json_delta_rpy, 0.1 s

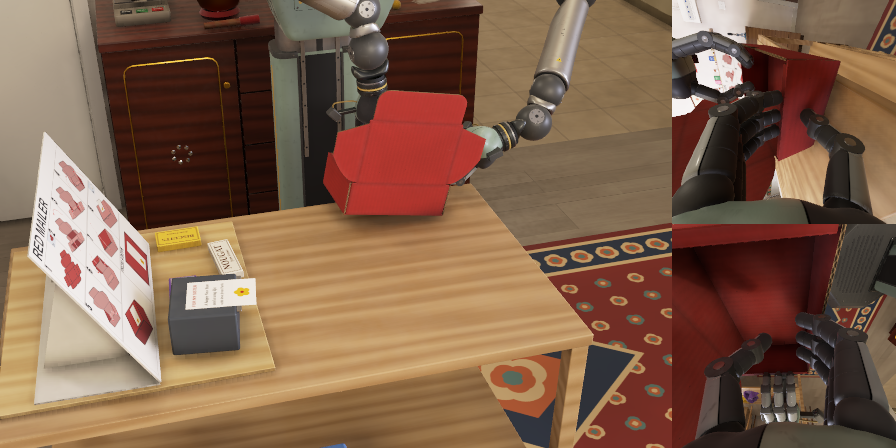R 465 2 107, 1 10 -100, -100 -7 -1, 28, tips 0 -24 145, 23 22 146, 0 22 147, -23 22 147. L 476 122 68, 7 -95 -29, -3 29 -96, 22, tips 0 29 147, 23 -10 143, 0 -11 143, -23 -11 143. Base. Camera 2059 -471 934, -84 20 -51, 24 97 -2

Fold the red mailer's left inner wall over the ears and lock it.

{"right": {"position": {"x": -11.5, "y": -1.5, "z": -0.5}, "rotation": {"roll": -1.4, "pitch": -0.1, "yaw": -0.1}}, "left": {"position": {"x": -1.8, "y": 12.0, "z": 11.3}, "rotation": {"roll": 4.3, "pitch": 0.5, "yaw": -0.1}, "grip": 0.00, "index": {"index_x": 0.0, "index_y": -2.1, "index_z": 1.1}, "middle": {"middle_x": 0.0, "middle_y": -2.1, "middle_z": 1.2}, "ring": {"ring_x": 0.0, "ring_y": -1.5, "ring_z": 0.9}}}
